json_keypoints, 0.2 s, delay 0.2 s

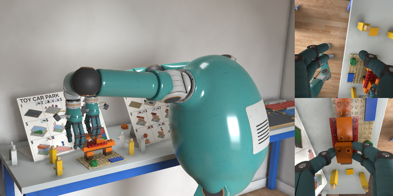R 486 188 125, -1 0 -100, -95 33 1, 28, tips 0 -23 146, 12 22 147, -12 22 147. L 405 373 158, 1 0 -100, 95 -31 1, 57, tips 0 38 145, 12 -36 146, -12 -37 147. Base. Camera -663 1362 714, 57 -79 -25, -81 -59 3
{"right": {"points": [487.5, 187.7, 245.4, 509.0, 179.7, 125.2, 463.8, 195.3, 125.6], "thumb": [0.0, -22.7, 145.5], "index": [11.5, 22.2, 146.8], "middle": [-11.5, 22.1, 146.8]}, "left": {"points": [404.5, 373.2, 277.7, 442.2, 360.8, 158.0, 368.7, 384.6, 157.3], "thumb": [0.0, 37.7, 145.4], "index": [11.5, -36.4, 146.4], "middle": [-11.5, -36.8, 146.6]}, "base": [0.0, 0.0, 0.000]}

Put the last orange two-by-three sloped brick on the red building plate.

{"right": {"points": [483.8, 190.2, 234.6, 498.5, 184.8, 114.5, 467.1, 195.2, 114.7], "thumb": [0.0, -16.5, 143.7], "index": [11.5, 18.5, 146.1], "middle": [-11.5, 18.3, 146.1]}, "left": {"points": [404.5, 373.2, 277.6, 442.4, 360.7, 157.9, 368.4, 384.7, 157.3], "thumb": [0.0, 38.0, 145.4], "index": [11.5, -36.7, 146.5], "middle": [-11.5, -37.1, 146.6]}, "base": [0.0, 0.0, -0.001]}
